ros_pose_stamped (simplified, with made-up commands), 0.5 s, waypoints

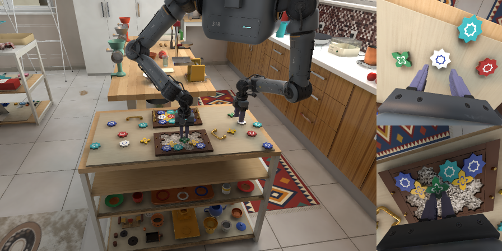R 197 -164 65, 0 0 -100, 56 -83 0, 15. L -150 15 54, 0 0 -100, 72 69 0, 52. Base. Camera 1159 368 785, -76 -40 -51, -48 88 2
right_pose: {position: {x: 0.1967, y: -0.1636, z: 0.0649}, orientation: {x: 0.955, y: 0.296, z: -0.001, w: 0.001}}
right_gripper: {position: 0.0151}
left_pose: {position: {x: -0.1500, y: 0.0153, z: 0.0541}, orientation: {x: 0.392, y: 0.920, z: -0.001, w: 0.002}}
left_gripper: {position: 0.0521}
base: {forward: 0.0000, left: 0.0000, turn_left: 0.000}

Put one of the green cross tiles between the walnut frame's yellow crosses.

right_pose: {position: {x: 0.1990, y: -0.1715, z: 0.0572}, orientation: {x: 0.947, y: 0.322, z: -0.001, w: 0.000}}
right_gripper: {position: 0.0101}
left_pose: {position: {x: -0.1501, y: 0.0159, z: 0.0541}, orientation: {x: 0.392, y: 0.920, z: -0.001, w: 0.001}}
base: {forward: -0.0002, left: -0.0001, turn_left: 0.000}
